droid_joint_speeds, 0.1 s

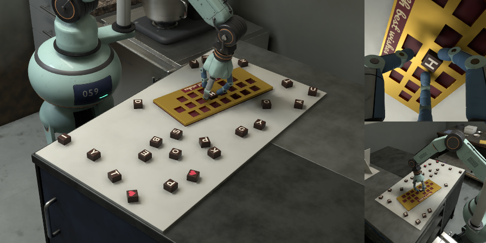R joints -30 41 88 5 63 22, 421 272 964, -28 -4 -96, 95 8 -29, 43, tips 0 -28 147, 26 16 147, -26 16 147. Torso joints 322. Base. Camera 1744 -713 1962, -69 46 -56, 54 84 3

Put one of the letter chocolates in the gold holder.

[-0.01, 0.01, -0.06, 0.00, 0.05, 0.01, 0.69, 0.000, 0.000, 0.000, -0.024, -0.030, -0.005, 0.017, -0.016, -0.003, 0.000, 0.000, 0.000, 0.00]
